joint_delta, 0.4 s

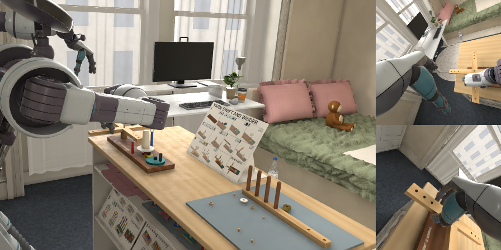R joints 97 -13 -92 78 63 -50 1, 554 492 91, 21 3 -98, -1 100 3, 39, tips 21 28 153, 34 87 154, 8 88 155. L joints 71 119 -40 130 80 -67 61, 454 576 382, 0 0 -100, -82 -57 0, 119, tips 21 14 152, 30 -130 154, 6 -130 154. Torso joints 486. Base. Camera -233 -1396 755, 54 79 -29, 84 -54 7

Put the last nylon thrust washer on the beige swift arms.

R526502511513520486507504t500498500i500503500m501502499 L500500500500500500500500 B500500500
